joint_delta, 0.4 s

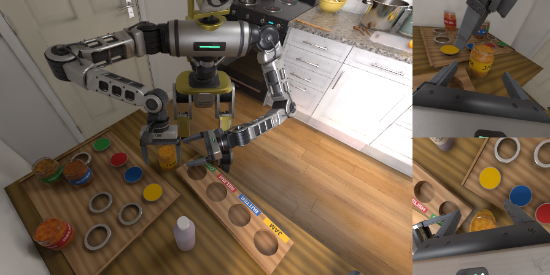R joints 96 50 -106 121 -113 73 78, 439 -177 107, 35 0 -94, -2 -100 0, 97. L joints 28 26 -56 103 -90 35 -54, 383 -92 72, 10 -96 -26, -99 -11 0, 101. Torso joints 341. Base. Camera 828 -77 674, -65 8 -76, 7 100 4

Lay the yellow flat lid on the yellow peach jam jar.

R441517484360471352275500 L500500500500500500499500 B500500500
